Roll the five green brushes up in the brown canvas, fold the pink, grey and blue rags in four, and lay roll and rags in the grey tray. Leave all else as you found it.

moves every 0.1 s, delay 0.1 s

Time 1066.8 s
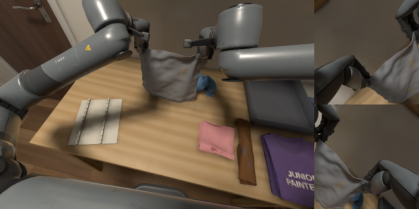C555 R541579353504598520508480598000t517540624i524551625m506550626r487548621e615526272 L490579365505598520465520409000t515460624i524449625m506448625r487452621e405576299 E508555

Re506532505
R500500500e504532505
Re502534505
R500501500500501500500e500537506
Re498537505 Le500500500
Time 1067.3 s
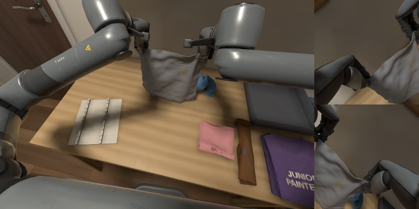C555 R541578353504598520508480598000t517540624i524551625m506550626r487548621e617544275 L490579365505598520465520409000t515460624i524449625m506448625r487452621e405576299 E508555

R500500500e496537505
Re493541504 Le498497500
Re490543504
Re488541503
Re483543503
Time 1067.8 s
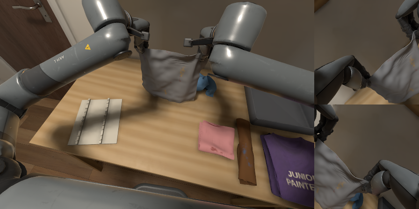C555 R541578353504598520508480598000t517539624i524551625m506550626r487548621e613567278 L490579365505598520465520409000t515460624i524449625m506448625r487452621e404575299 E508555

R500501500e483537502
Re490519501
hold
hold
hold
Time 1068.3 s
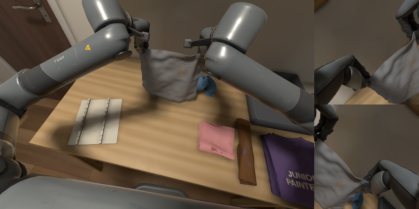C555 R541579353504598520508480598000t517539624i524551625m506550626r487548621e608576278 L490579365505598520465520409000t515460624i524449625m506448625r487452621e404575299 E508555

hold
hold
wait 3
R501496501501500500500 L499497501
R502493503 L499494503501500500500
R502492504501500500500 L499492505
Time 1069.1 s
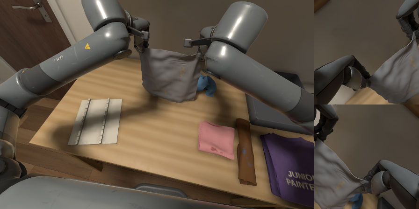C555 R541577354504598521508479597000t517539624i524551625m506550626r487548621e608576278 L490577365505598520465521409000t515460624i524449625m506448625r487452621e404575299 E508555

R501492504501500500500 L499492505501500500500
R501492503501500500500 L499493504501500500500
R502493503501500500500 L499493504502500500500
R502493504502500499500 L499492504
R502493504 L499492504
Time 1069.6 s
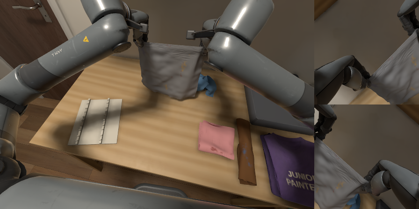C555 R542573356505597523508477597000t517539624i524551625m506550626r487548621e608574280 L489573368505597523465523409000t515460624i524449625m506448625r487452621e405573301 E508555

R501495502 L499495502501500499500
hold
L500500500500500500500
L500500500
hold
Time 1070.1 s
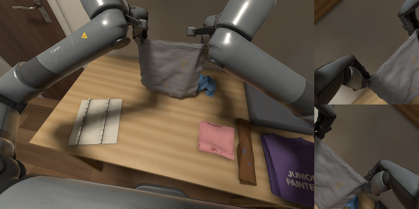C555 R542572357505597523508476597000t517539624i524551625m506550626r487548621e608573280 L489572369505597523465523409000t515460624i524449625m506448625r487452621e405573301 E508555

hold
hold
hold
hold
hold
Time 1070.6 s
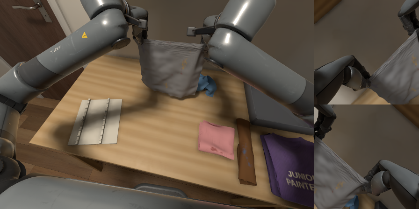C555 R542572357505597523508476597000t517539624i524551625m506550626r487548621e608573280 L489572369505597523465523409000t515460624i524449625m506448625r487452621e405573301 E508555

hold
hold
hold
hold
hold
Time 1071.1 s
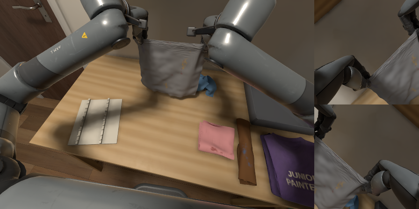C555 R542572357505597523508476597000t517539624i524551625m506550626r487548621e608573280 L489572369505597523465523409000t515460624i524449625m506448625r487452621e405573301 E508555

hold
hold
hold
hold
R500504498499500501500 L500504498499500500500
R499508496498500501500 L499508496498500501500
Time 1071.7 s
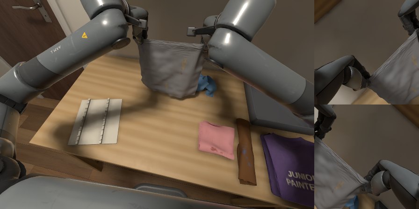C555 R542572356505597523508476597000t517539624i524551625m506550626r487548621e608574280 L489572369505597523465523409000t515460624i524449625m506448625r487452621e405573301 E508555

R499510496497500501500 L499510496497500501500
R499510496497500500500 L500509496497500501500
R499510496497500500500 L500509496497500501500
R499510495497500501500 L499510495497500500500
R498511491496500501500 L498512490496500500500
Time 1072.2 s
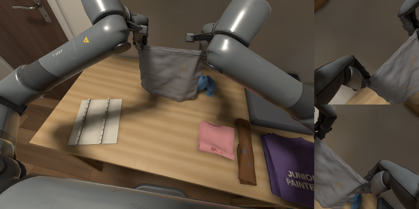C555 R542578354504598518508482598000t517539624i524551625m506550626r487548621e608576278 L489578366504598518465518408000t515460624i524449625m506448625r487452621e404575300 E508555

R496512486496500501500 L497513486495500501500
R496513484495500501500 L496513484496500502500
R496513484495500501500 L496513484496500501500
R496513484496500501500 L496513484495500501500
R497514484496500501500 L496513484495500501500
